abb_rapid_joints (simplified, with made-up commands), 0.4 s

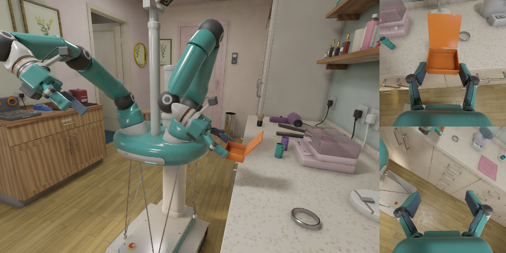R joints -18 52 50 31 83 64, 553 86 230, -22 73 -64, 80 51 32, 96. L joints 3 16 137 97 -80 145, 332 433 115, -7 84 -53, 99 1 -12, 71. Torso joints 515. Camera 886 535 335, -89 -37 -27, -39 92 3
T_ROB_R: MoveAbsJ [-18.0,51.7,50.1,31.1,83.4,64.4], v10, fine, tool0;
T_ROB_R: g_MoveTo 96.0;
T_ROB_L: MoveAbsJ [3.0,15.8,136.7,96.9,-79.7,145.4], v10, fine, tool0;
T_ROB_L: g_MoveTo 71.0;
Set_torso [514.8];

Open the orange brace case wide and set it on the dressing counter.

T_ROB_R: MoveAbsJ [-18.0,51.8,50.0,31.1,83.5,64.5], v10, fine, tool0;
T_ROB_L: MoveAbsJ [21.0,18.1,126.8,93.9,-79.6,146.3], v300, fine, tool0;
T_ROB_L: g_MoveTo 61.5;
